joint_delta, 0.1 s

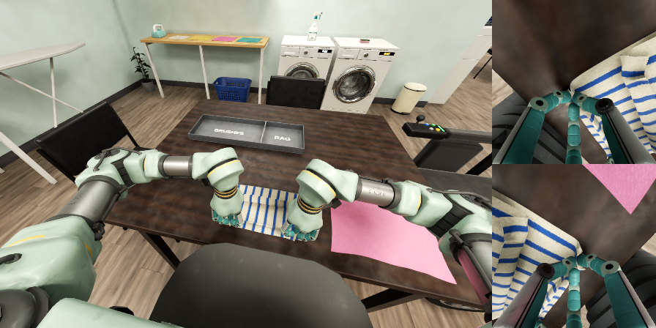R joints 71 28 -81 125 -148 124 52, 373 -85 16, 1 0 -100, -100 2 -1, 5, tips 0 -3 147, 10 8 147, -14 8 143. L joints 69 35 -79 127 -147 124 45, 373 125 16, 0 0 -100, 100 -3 0, 3, tips 0 5 147, 9 -7 147, -11 -6 141. Torso joints 241. Base. Camera 105 17 536, 70 14 -70, 20 -98 0

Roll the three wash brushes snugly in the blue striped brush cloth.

R497500499500499499501499t500515491i483488489m507496497 L497500499500499498500499t500485492i483513488m504503498 B500500500
